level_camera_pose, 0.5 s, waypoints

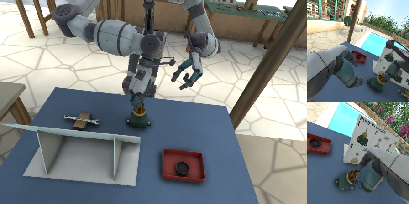R -1 576 577, 2 100 0, -49 1 -87, 0, tips 23 44 133, 27 72 135, 9 56 78. L 176 519 682, -65 64 -40, -52 1 85, 26, tips 22 -26 153, 22 -90 155, 9 -54 92. Camera 716, 7 69 72, 99 -10 0
R500644394502600500451501413000t500500500i500500500m500500500 L544630420435564460448501585026t500500500i500500500m500500500

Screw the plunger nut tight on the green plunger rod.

R500643394499600500475500403006t501494500i499506500m500499507 Lm500500499
